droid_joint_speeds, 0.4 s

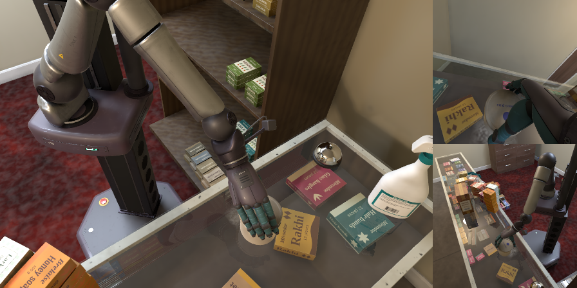R joints -81 38 -4 102 87 -25 -36, 249 559 74, 2 33 -94, 90 40 15, 96, tips 15 -16 122, 21 108 123, 4 108 124, -13 109 121, -28 106 101. Torso joints 741. Camera 640 510 760, -64 -11 -76, -17 99 0

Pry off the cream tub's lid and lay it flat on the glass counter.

[0.00, 0.00, 0.00, 0.00, 0.00, 0.00, 0.00, 0.08, -0.001, 0.013, 0.003, 0.000, -0.003, 0.000, 0.000, -0.001, -0.002, 0.000, -0.010, -0.001, 0.000, -0.008, 0.005, 0.000]
